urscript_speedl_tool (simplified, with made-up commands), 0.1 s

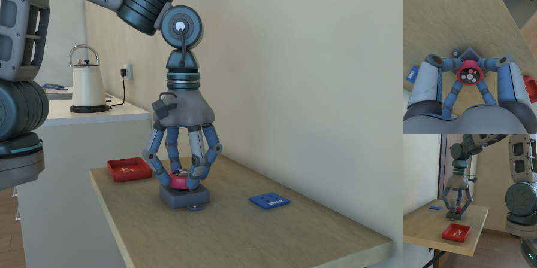R -32 201 590, 0 100 0, -44 0 90, 52, tips 0 -36 157, 36 0 157, 0 35 157, -35 0 157. Base. Camera 250, 0 21 98, 100 0 0

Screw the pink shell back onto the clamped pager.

speedl(in_tool([0.000, 0.000, 0.000, 0.03, 0.01, 1.89]), a=5)
rq_move(197)
set_thumb([0.000, 0.000, 0.000])
set_index([0.000, 0.000, 0.000])
set_middle([0.000, 0.000, 0.000])
set_ring([0.000, 0.000, 0.000])
set_base([0.000, 0.000, 0.00])
